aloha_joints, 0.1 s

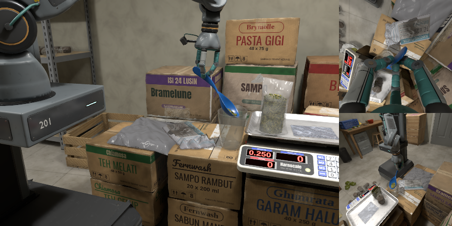R joints -52 54 67 -17 75 -58, 420 488 660, -10 -2 -100, 5 100 -3, 0, tips 0 -12 146, 6 4 146, -5 4 146. Torso joints 274. Camera 658 -491 826, -35 89 -30, 93 36 -2
[-0.909, 0.938, 1.175, -0.295, 1.303, -1.010, 0.00, 0.000, -0.012, 0.146, 0.006, 0.004, 0.146, -0.005, 0.004, 0.146, 0.274]

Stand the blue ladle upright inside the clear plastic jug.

[-0.817, 1.038, 1.019, -0.211, 1.474, -1.248, 0.09, 0.000, 0.007, 0.136, -0.015, -0.009, 0.129, 0.017, -0.010, 0.129, 0.274]
